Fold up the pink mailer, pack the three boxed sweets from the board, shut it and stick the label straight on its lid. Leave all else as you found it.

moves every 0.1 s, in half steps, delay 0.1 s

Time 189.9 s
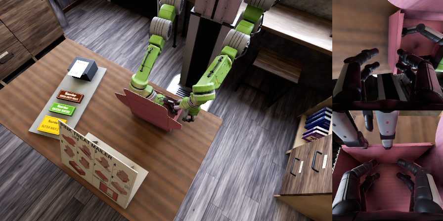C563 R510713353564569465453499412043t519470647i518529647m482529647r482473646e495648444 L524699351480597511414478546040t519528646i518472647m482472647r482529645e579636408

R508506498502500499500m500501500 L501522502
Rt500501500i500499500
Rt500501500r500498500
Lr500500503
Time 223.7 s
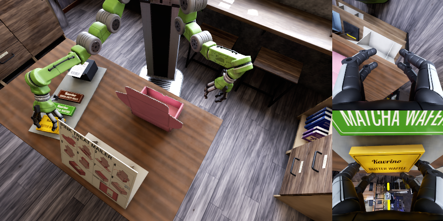C563 R352712338489582444598500480114t518435647i518565646m482536647r482464647e400668439 L568708383470595492594528481050t519533647i518467647m482467647r482533647e552672452

Rt500510502i500481502m500507501r500493501
Rt500508502i500483502m500510501r500490501
R501492502t500506501i500486502m500510500r500490500
R499450503i500487502m500507500r500493500
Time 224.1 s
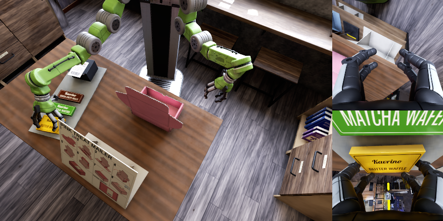C563 R352712338489582444598500480115t518434646i518565645m482543647r482458648e400668439 L568708383470595492594528481050t519533647i518467647m482467647r482533647e552672452

R502404504i500488502m500505500r500495500
R518382518t500506502i500489502m500504500r500496500
R540394536
R564424557500502500500i500490501
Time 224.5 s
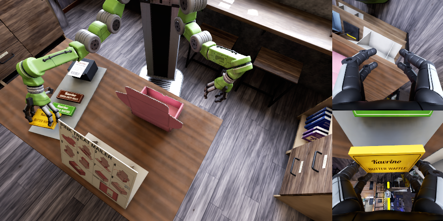C563 R354694341488582444598500480116t518433646i518565645m482549647r482451647e400664439 L568708383470595492594528481050t519533647i518467647m482467647r482533647e552672452

R582456571499506498500t500508502i500487502m500498500r500502500
R591482580501506497500t500513502i500481502m500492500r500508500
R593492583502506499500t500516502i500476502m500487499r500513499
R595498582502506499500r500510499
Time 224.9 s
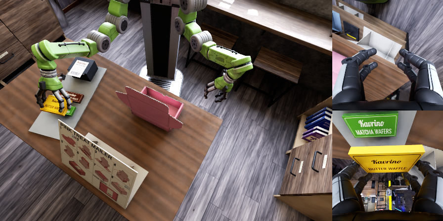C563 R371686355486581443597500476115t518434646i518564645m482545647r482455647e410673448 L568708383470595492594528481050t519533647i518467647m482467647r482533647e552672452

R595500582502508499500t500511502i500481502m500499500r500501500
R595500582504506498500t500509502i500483502m500505501r500495501
R595498582504506498500t500508502i500486502m500508501r500492501
R595498582501506497500t500507502i500487502m500507500r500493500
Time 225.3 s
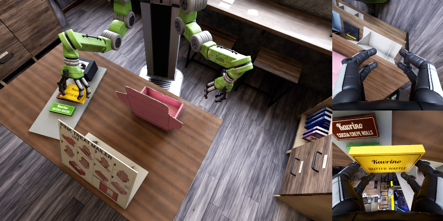C563 R390686373483581445596501471115t518433646i518564645m482542647r482458647e422682462 L568708383470595492594529481050t519533647i518467647m482467647r482533647e552672452

R595500582501506497500i500488502m500506500r500495500
R595500582502506499500t500507502i500489502r500496500
R597500581504508498500i499490502m500503500
R602500570504508498500t501506501r500497499
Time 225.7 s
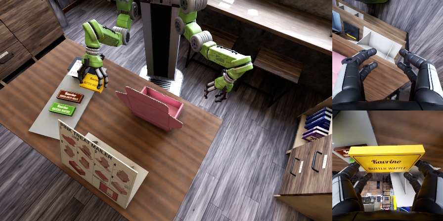C563 R409686390480581445594500466116t518433646i518565645m482549647r482452647e433687477 L568708383470595492594529481050t519533647i518467647m482467647r482533647e552672452

R607498554501506497500t501508502i499488502m500500499r500500499
R615500523501506497500t500511502i499482502m500494500r500506500
R616500491502506499500t500514502i499478502m500490500r500511500
R614500459502506499500t500513502i500479502m500492500r500508500
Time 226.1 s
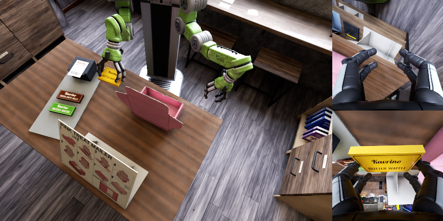C563 R432686398477581447592500461115t519433646i518564645m482546647r482454647e440688488 L568707383470595492594528481050t519533647i518467647m482467647r482533647e552672452

R606498440501506497500t500511502i500483502m500499500r500501500
R602498431499506498500t500508502i500485502m500504500r500496500
R601496429499506498500t500507501i500487502m500506500r500494500
R598496428499506498500i500488502m500506500r500494500
